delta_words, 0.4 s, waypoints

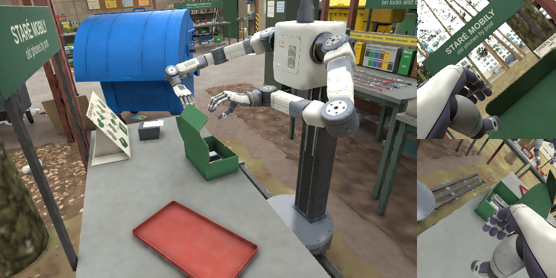R -144 532 1460, 8 99 -12, 57 -14 -81, 52, tips 15 13 124, 21 80 125, 4 80 126, -13 80 121, -28 83 109. L 6 408 1053, -74 66 -14, 66 75 4, 35, tips 15 -22 124, 21 -72 126, 4 -72 125, -13 -72 122, -28 -74 110. Base. Camera 1499, -3 45 89, 100 6 0

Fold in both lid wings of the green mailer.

R away 1 open 1t500500500i500500500m500500500r500500500l500499500 L right 21 down 2 near 40 tipnear 3 cw 24 tipright 11 open 1t500500500i500500500m500500500r500500500l500500500 B500500500
